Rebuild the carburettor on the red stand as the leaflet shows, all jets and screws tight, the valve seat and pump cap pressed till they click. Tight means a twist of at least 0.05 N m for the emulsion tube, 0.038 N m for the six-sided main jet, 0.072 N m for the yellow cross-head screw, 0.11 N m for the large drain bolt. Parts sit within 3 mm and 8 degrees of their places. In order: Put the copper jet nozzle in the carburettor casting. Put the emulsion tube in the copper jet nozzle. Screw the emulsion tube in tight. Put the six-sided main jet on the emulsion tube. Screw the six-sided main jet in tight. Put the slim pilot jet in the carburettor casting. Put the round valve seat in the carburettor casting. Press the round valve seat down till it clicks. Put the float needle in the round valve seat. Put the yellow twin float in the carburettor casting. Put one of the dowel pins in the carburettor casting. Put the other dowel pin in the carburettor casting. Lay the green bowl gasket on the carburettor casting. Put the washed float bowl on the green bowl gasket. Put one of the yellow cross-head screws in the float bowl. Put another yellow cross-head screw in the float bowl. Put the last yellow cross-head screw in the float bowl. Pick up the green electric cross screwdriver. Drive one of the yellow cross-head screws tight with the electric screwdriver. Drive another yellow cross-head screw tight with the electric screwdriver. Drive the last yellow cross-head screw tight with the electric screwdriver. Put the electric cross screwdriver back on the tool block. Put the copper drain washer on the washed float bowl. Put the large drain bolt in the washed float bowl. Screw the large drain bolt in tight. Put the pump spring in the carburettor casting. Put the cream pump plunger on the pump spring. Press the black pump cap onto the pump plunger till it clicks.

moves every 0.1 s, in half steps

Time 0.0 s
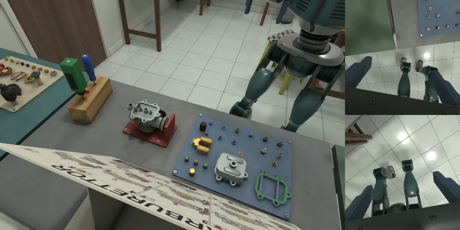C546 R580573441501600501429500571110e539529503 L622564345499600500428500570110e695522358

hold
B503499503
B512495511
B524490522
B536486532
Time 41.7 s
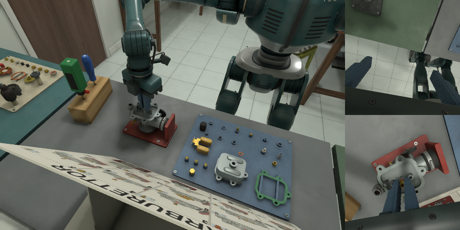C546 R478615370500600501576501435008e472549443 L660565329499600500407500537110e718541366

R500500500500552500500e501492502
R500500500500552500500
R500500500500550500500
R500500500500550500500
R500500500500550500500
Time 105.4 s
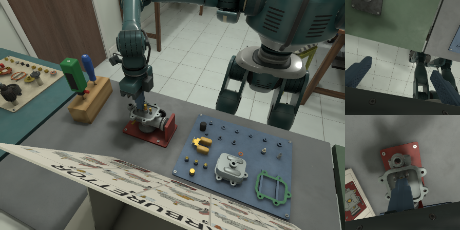C546 R474616372500600500540500592000e472552446 L660565330499600500407499537110e718541366

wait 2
R501506502
R501508502
R501510502502500499500
R501514502
R501516502
R501518502
R501520502
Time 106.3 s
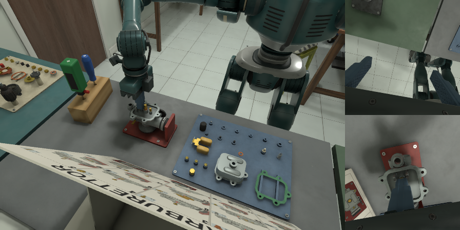C546 R474616372499600500540500592000e472552446 L660565330499600500407499537110e718541366

R501522502
R501524502
R501526502
R501528502
R501530502
R501532502
R501534502
R501538502
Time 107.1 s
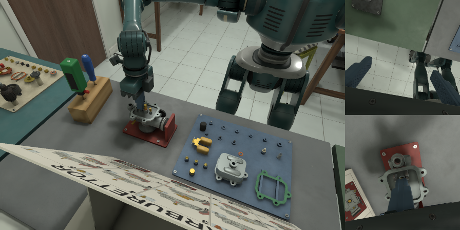C546 R474617372499600499540501592000e472552446 L661565330499600500407499537110e718541366

R501540502
R501542502
R501544502
R497504499502500499500
hold
R499506498499500498500
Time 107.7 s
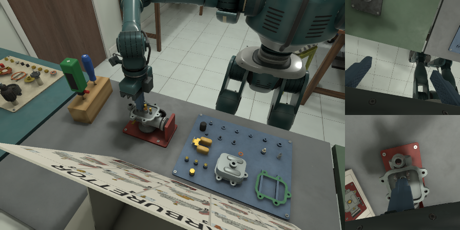C546 R473617372499600500540500592000e472552446 L660565329499600500407500537110e718541366

hold
hold
hold
R504486503
R509466504501498497514
R528454501500490500500
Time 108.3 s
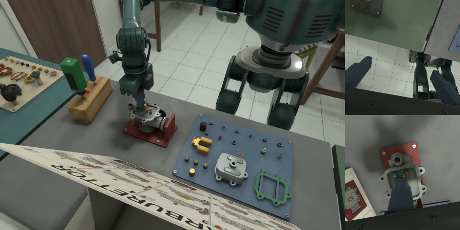C546 R474613372500600500540500592000e472552446 L660565329499600500407500537110e718541366

R552460500500482500500
R580478499500472500500
R595500501500466500500
R600514502500464500500
R599520500500464500500e503496467
